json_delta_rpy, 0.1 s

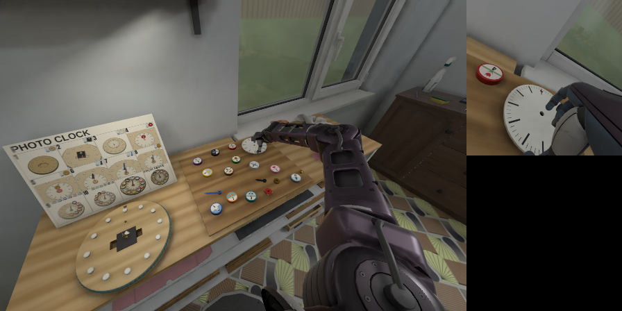R 609 -458 48, 14 7 -99, 92 -39 10, 42, tips 13 2 99, 13 77 100, 5 37 62, -9 34 56, -18 33 50. Base. Camera 124 -45 556, 64 -37 -67, -50 -87 0

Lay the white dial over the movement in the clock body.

{"arm": {"position": {"x": 0.7, "y": -0.6, "z": -0.1}, "grip": 0.53}}
